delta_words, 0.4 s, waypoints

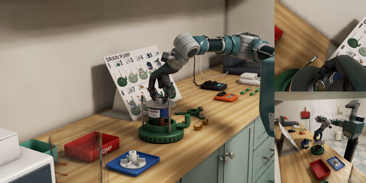R 73 372 1365, 0 100 0, -77 0 64, 28, tips 15 25 124, 24 67 125, 6 68 125, -10 41 57, -21 40 52. Camera 523, -1 25 97, 100 3 0

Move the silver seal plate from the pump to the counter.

R left 25 up 56 away 8 cw 1 close 15t501522494i499488497m501490496r499502499l500501499
